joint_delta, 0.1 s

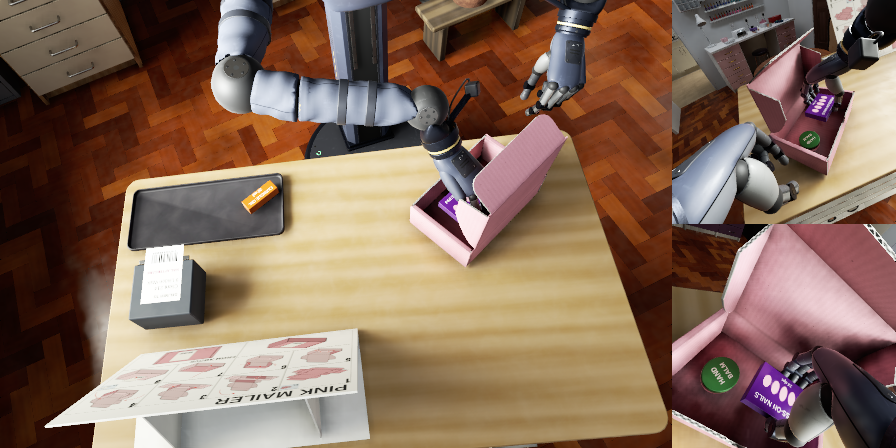R joints 84 22 -96 92 56 -57 53, 590 10 75, -1 0 -100, 89 46 -1, 53, tips 15 13 124, 21 81 125, 4 81 126, -13 81 122, -28 77 109. L joints 27 52 -20 128 62 -77 42, 465 182 138, -8 -37 -93, -98 21 0, 12, tips 15 -27 124, 15 -66 126, 6 -43 74, -10 -40 66, -21 -39 59. Torso joints 707. Camera 1003 -280 943, -45 4 -89, 28 95 -10

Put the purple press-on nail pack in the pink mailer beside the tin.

R463490480474457536514485t500514498i500492500m500496499r500497500l500500500 L501500500500501499500501t500500501i500500499m500500500r500500501l500500500 T499
